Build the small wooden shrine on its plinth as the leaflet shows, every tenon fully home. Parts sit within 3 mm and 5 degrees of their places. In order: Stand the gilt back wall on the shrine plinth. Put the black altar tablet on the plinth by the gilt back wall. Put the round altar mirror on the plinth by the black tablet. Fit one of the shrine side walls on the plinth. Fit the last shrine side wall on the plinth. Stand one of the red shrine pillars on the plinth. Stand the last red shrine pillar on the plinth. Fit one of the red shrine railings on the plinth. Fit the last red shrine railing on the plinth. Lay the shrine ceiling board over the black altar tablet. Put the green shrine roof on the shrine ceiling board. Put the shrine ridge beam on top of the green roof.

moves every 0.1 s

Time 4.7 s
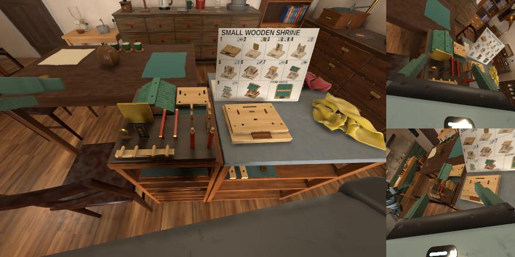C552 R583526305433543560574541554110e643570248 L429542303533547582590458487110e364565222 E490551

hold
E500494
E500483
E500475
E500479
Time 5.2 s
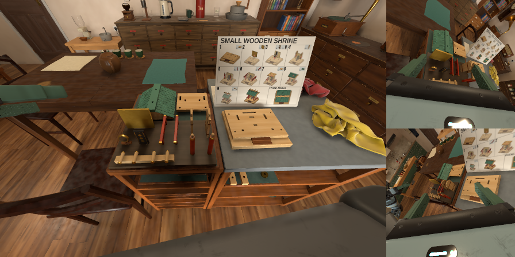C549 R583527304433543560574541554110e644571247 L429543303533547582590458487110e364566221 E490548

hold
hold
hold
hold
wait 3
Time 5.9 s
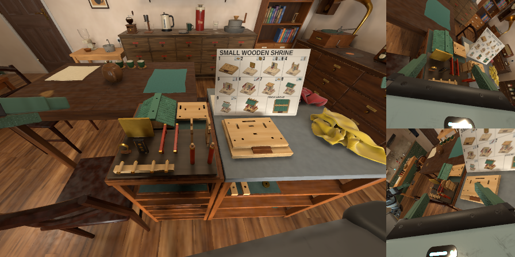C546 R583528304433543560574541554110e643572247 L429544302533547582590458487110e364567220 E490546

B500497498
B499491495
B498484492
B497478490
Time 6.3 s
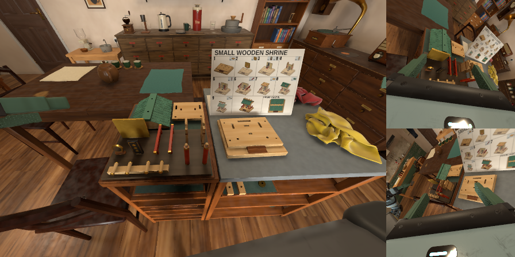C546 R583527304433543560574541554110e642572247 L429544302533547582590458487110e363567220 E490546

B497474487
B496470485
B496467483
B495465482
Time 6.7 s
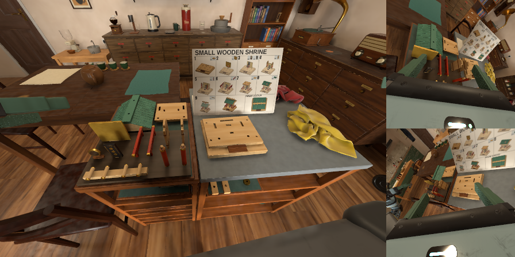C546 R583527304433544560574541554110e644572247 L429544302533547582590458487110e364567220 E490546

B495465482
B495465482
B496467483
B496471485
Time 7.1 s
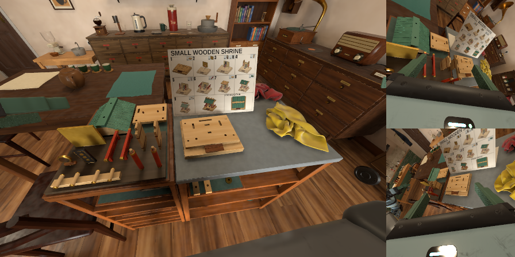C546 R583528304433543560574541554110e641572248 L429544302533547582590458487110e362567219 E490546

B497475487
B498480490
B498486493
B499492496
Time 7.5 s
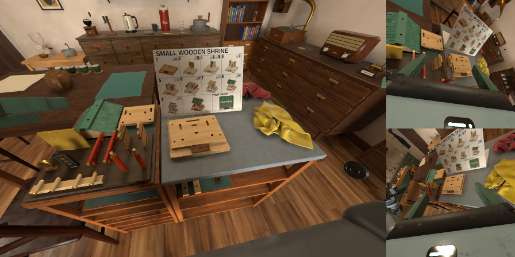C546 R583528304432543560574541554110e643572247 L429544302533547582590458487110e363566220 E490546

hold
hold
hold
hold
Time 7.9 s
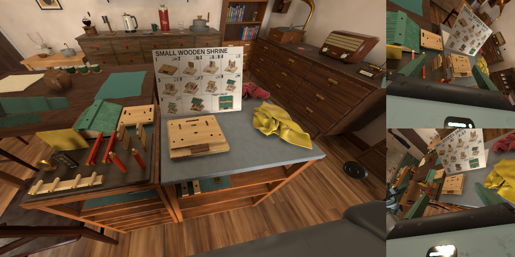C546 R583527304433543560574541554110e644572247 L429544302533547582590458487110e364567220 E490546

hold
hold
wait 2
L500499501
L499496504502499499500
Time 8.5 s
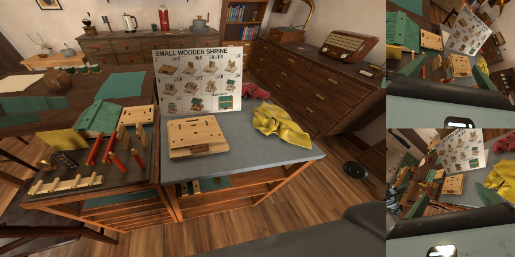C546 R583528304433543560574541554110e643572247 L429543303533547582590458487110e364566221 E490546

L498492507504499497500
L496487511506498496500e500499500
L494482515508497495500e499498500
L492476518510496494500e500498503
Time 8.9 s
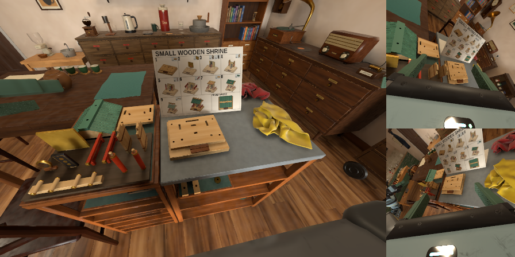C546 R583528304433543560574541554110e643572247 L427537308533536587588454486110e364566221 E490546

L490472521512496492500e501499504
L488468522514496492500e501499504
L486464523516496492500e501500505
L484460522518496492500e501499504
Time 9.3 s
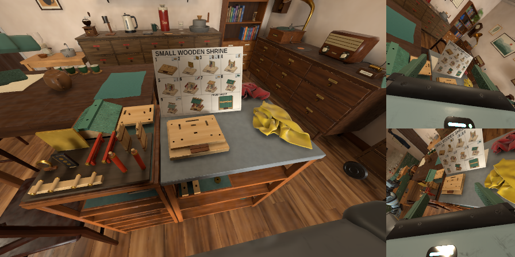C546 R583527304433543560574541554110e644572247 L421523318530513595583448481110e365566223 E490546

L481457521520496492500e501499504
L479455519521496492500e501500505
L479455516523497494500e501500505
L479455513524498496500e502499506
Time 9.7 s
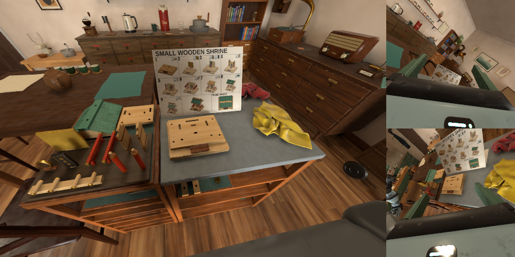C546 R583528304433543560574541554110e643572247 L413504326525480595579448468110e365565225 E490546

L479455509524498497500e502499507
L481458505524499499500e502499508
L485462502524500502500e502499508
L489467499523501505500e503499509
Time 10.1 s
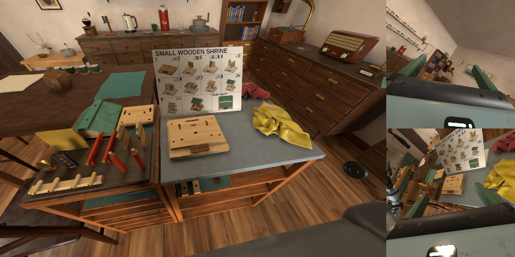C546 R583528304433543560574541554110e644572247 L406488328524452584580460455110e366564228 E490546

L494472497522503508500e503499509
L498480496520504510500
L502487496518504512500e502498508
L506494496515504514500e502498507
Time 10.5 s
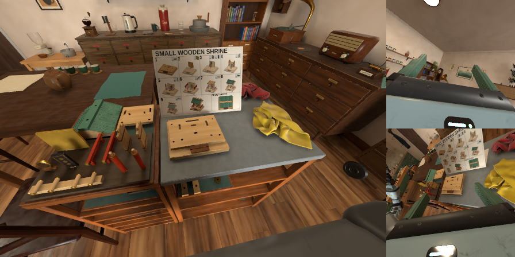C546 R583528304433543560574541554110e644572247 L405479326537434566581488443110e366563232 E490546

L509502498512505516500e503497509
L511509500510506518500e503496509
L512517502507507520500e502496507
L513523503505507520500e502495507
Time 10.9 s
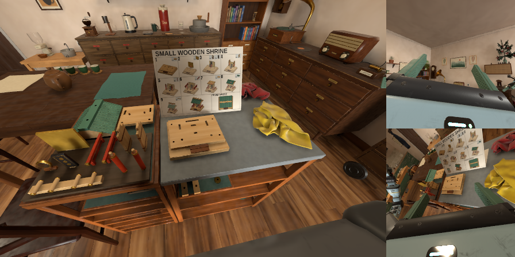C546 R583528304433543560574541554110e643572247 L410484326562441551573521435110e368561235 E490546

L512527505502506520500e502496507
L510530506500505520500e502496507
L507533506497505519500e502496507
L505534506496505518500e502496505
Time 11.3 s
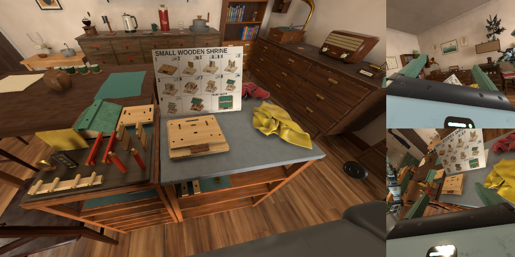C546 R583527304433543560574541554110e644572247 L414497328580462546559539429110e368560238 E490546

L503535506495505518500e502495505
L501534505494504516500e501495504
L499531504493503514500e501496504
L497528503493503513500
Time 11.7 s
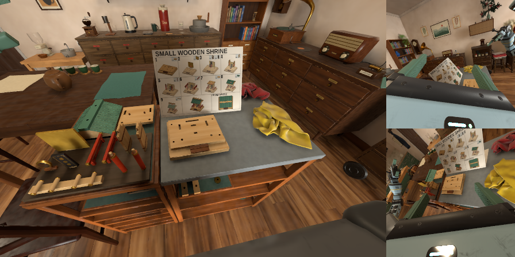C546 R583528304433543560574541554110e643572247 L414512330589485543545544422110e369559240 E490546

L496524503494503511500
L497520502495502509500
L498517501496501507500
L497511500497500505500e501502502
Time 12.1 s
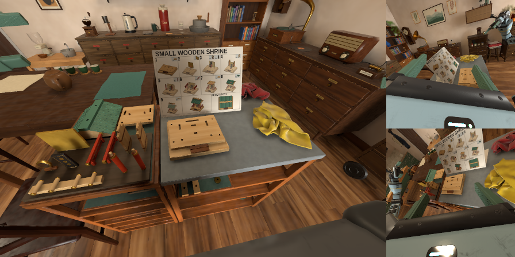C546 R583528304433543560574541554110e643572247 L412520331591499541537543418110e369557241 E490546

L498507500498500503500e501502502
hold
hold
R496504506502496499500 L496509499497501503493
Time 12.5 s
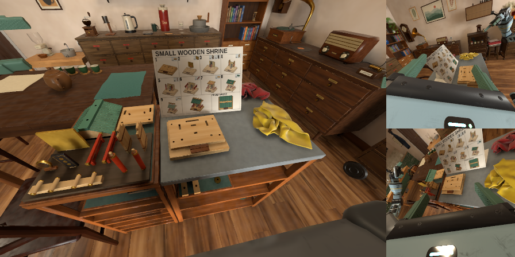C546 R583528304432543560574540554110e643572247 L412521331591502541536543417107e369557241 E490546

R492508512503492499500 L493521498493501506480
R488512519505489498500 L489531497490501508500
R486514522506486498500 L486538495488501511488
R485515524507484498500 L485541494487501512500
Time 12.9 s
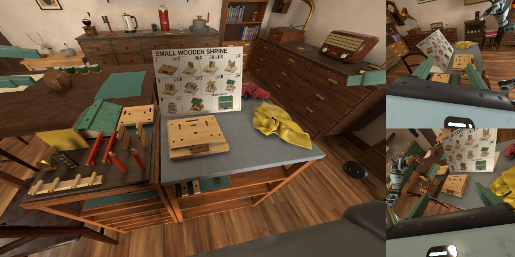C546 R578533312423541549563534570110e643573248 L407535329591520537530533410078e368556239 E490546

R485515524507484497500 L484542495487501512487
R486516524507485497500 L484543495487502512500
R486516524507485497500 L484542494486502512487
R486516525507484498500 L485542494486501512500
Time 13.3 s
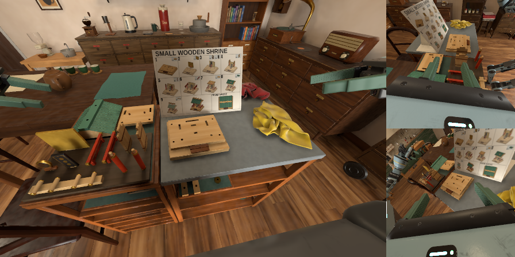C546 R572539321416540536548525584110e643568251 L401551327587539530523521405052e368556239 E490546

R487516524507485498500e498487517 L485541494487501512488
R488516524507486497500e493494524 L484540494487502512500
R488515523507485497500e487502531 L485537494488502511494
R488516523506485497500 L488530495490501509500
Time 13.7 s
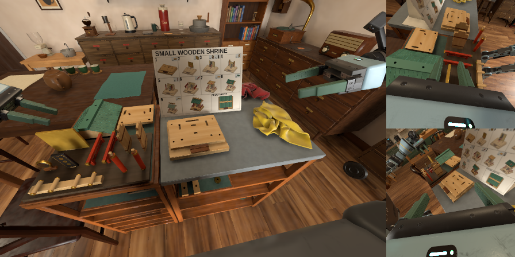C546 R565546332410541517524513596110e641565261 L394570323579559517519504402034e369555241 E490546

R487517524506485498500 L491522496493500507500
R486516524507485497500 L495512498496500504500
R487515522507485497500 L498505499
R489512518505488498500
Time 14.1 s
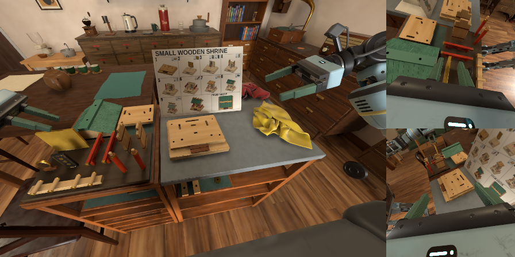C546 R560552341409542503505503600110e629570277 L392574322576564514518500402034e369556242 E490546

R492510513503491498500
R496505507
R499502502501499499500
R500500500
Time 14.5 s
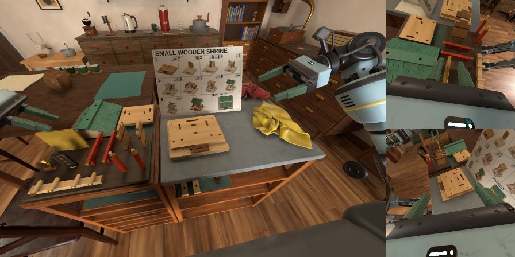C546 R557555345410544497496500600110e624570283 L392574322576564514518500402034e369556242 E490546

hold
R500500500
Le498492499
hold
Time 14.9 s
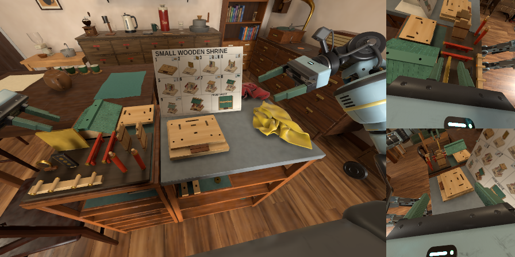C546 R557555345410544497496500600110e624571283 L392574323576564514518500402034e369555242 E490546

Le497488497
hold
Le497487498
hold
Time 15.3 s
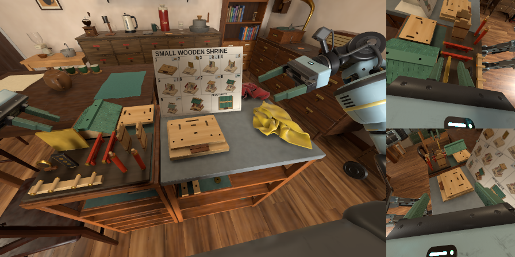C546 R557555344410544497496500600110e624570283 L392574322576564514518500402034e368550240 E490546

hold
hold
hold
L500510500
L500520500500499501500
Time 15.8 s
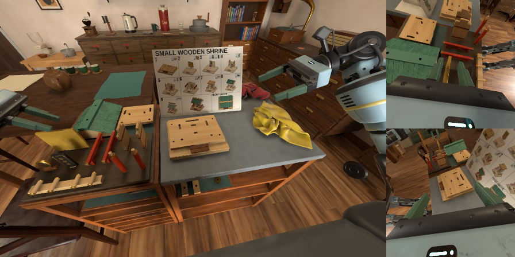C546 R557555344410544497496500600110e624570283 L392574322576564514518500402034e368550240 E490546

L500526501
L500526501
L500524501
L500519500
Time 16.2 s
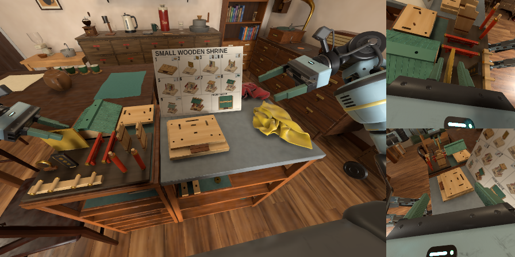C546 R557555344410544497496500600110e624570283 L392585323575565515519500402034e368554239 E490546

L500511500
L500504500
hold
hold
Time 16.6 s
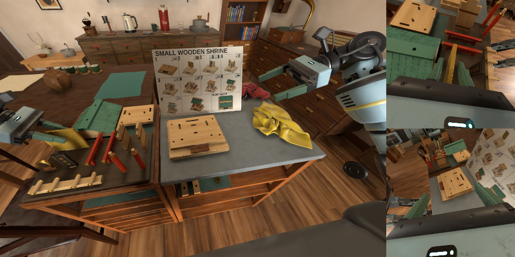C546 R557555344410544497496500600110e624570283 L392589323575565515519500402034e368555239 E490546

L500500500499500500466
hold
L500499500500500500500
hold
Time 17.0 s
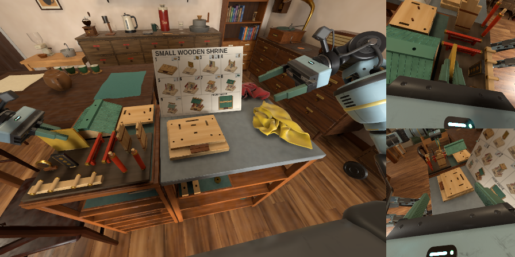C546 R557555344410544497496500600110e624570283 L392589323575565514519500402008e368555240 E490546

hold
hold
L500490500
L501478500
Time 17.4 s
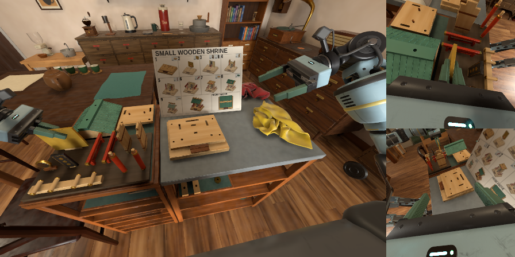C546 R557555344410544497496500600110e624570283 L392586323575565515519500402007e368554239 E490546

L502465500
L505456501e500481502
L512453504
L522456507
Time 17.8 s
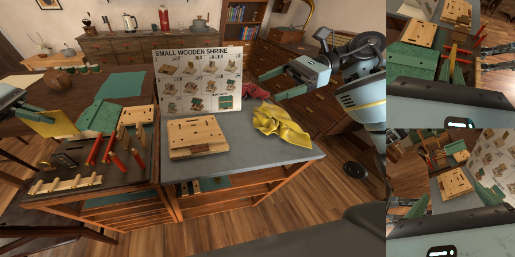C546 R557555344410544497496500600110e624570283 L396568324575565515519500402007e368547241 E490546

L534465510
L543475513
L548486515
L550493516
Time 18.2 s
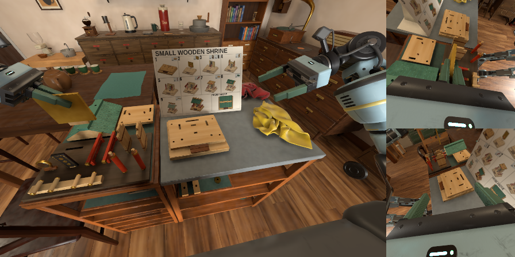C546 R557555344410544497496500600110e624570283 L414559330575565514519500402007e372544247 E490546

L550498516e512497518
L550499516
L551499516
L551500516
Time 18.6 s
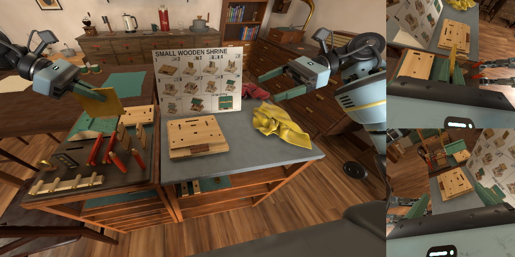C546 R557555345410544497496500600110e624570283 L436559337575565514519500402007e378544256 E490546

L551500516500499500500
L550499515
L550499515e524494523
L550499516
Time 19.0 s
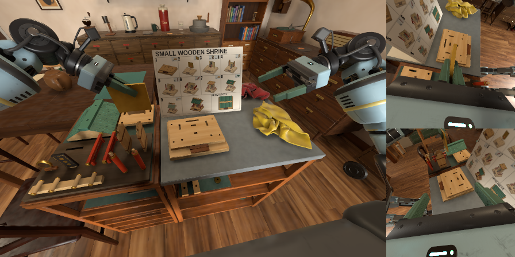C546 R557555345410544497496500600110e624570283 L455559344575565515520499402007e387542266 E490546

L551499516
L551499516
L550499516
L550500516
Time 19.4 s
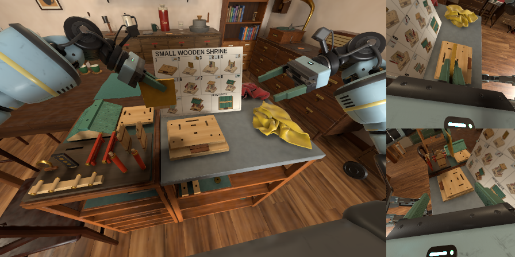C546 R557555345410544497496500600110e624570283 L479558352575565515520499402007e401541276 E490546

L550502516
L549507516
L544518514
L537529512
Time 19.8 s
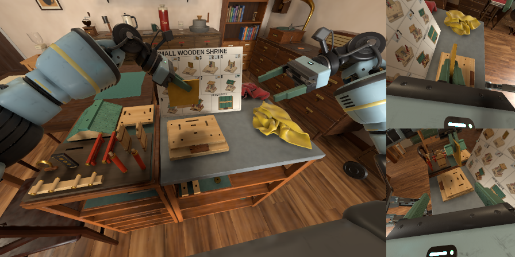C546 R557555345410544497496500600110e623570283 L499564358574565515520499402007e419541284 E490546

L525537509
L514540505
L505533502
L501523500
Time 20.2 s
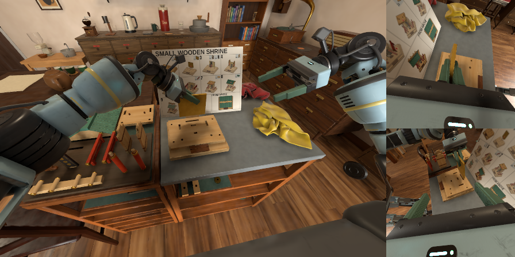C546 R557555345410544497496500600110e624570283 L505579360575565515520500402007e425549285 E490546

L500511500
L500504500
hold
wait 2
L500503501500499500500
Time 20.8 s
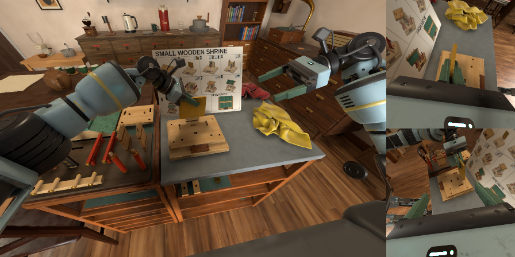C546 R557555345410544497496500600110e624570283 L505581360574565515520500402007e425551285 E490546

L500507502500498500500
L499509502e499501500
L499508501
L500506501
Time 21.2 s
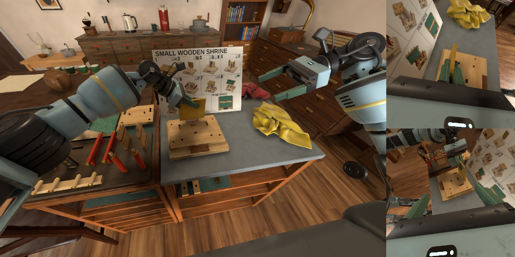C546 R557555345410544497496500600110e624570283 L505584361574565516522500402007e425551285 E490546

L501506500
L500504500
hold
hold
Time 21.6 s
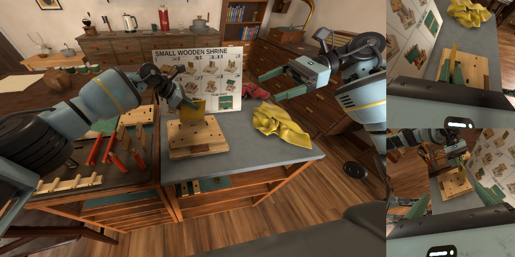C546 R557555345410544497496500600110e624570283 L505585361574565516522500402007e425552285 E490546

hold
L500504500
L500506500
hold
L500501500500500500519
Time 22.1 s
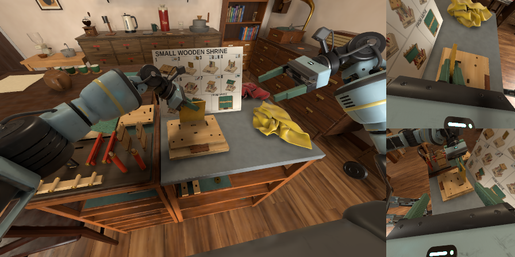C546 R557555345410544497496500600110e624570283 L505587361574565516522500402007e425553285 E490546

hold
hold
hold
L498498499
